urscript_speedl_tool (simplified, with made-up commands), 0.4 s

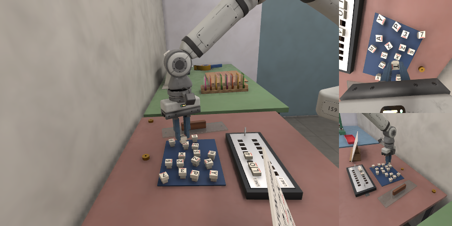R 14 298 559, -1 100 0, -94 -1 -35, 20. Base. Camera 397, -3 37 93, 100 9 0

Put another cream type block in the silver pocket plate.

speedl(in_tool([0.171, -0.208, -0.003, 0.00, -0.01, 0.59]), a=5)
rq_move(254)
set_base([0.000, 0.000, 0.000])
